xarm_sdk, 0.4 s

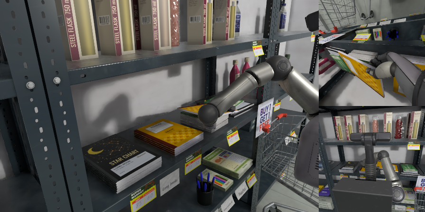R 468 -10 100, 51 -85 13, 7 -11 -99, 4, tips 14 39 103, 19 56 105, 4 55 104, -11 53 102. Base. Camera -24 776 459, 69 -65 -32, -70 -71 -5
arm.set_servo_cartesian([468.5, -9.8, 100.1, -82.4, 0.0, -148.9])
arm.set_gripper_position(40)
arm.move_thumb(13.6, 38.9, 103.1)
arm.move_index(18.8, 55.6, 104.8)
arm.move_middle(3.5, 55.0, 104.4)
arm.move_ring(-10.8, 53.0, 101.9)
base.move(0.0, 0.0, 0.0)

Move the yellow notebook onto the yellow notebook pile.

arm.set_servo_cartesian([467.8, -7.9, 141.7, -75.5, -0.1, -148.8])
arm.set_gripper_position(0)
arm.move_thumb(17.1, 68.1, 83.9)
arm.move_index(17.2, 36.6, 97.8)
arm.move_middle(3.3, 46.7, 100.9)
arm.move_ring(-10.4, 47.6, 100.2)
base.move(0.0, 0.1, 0.0)
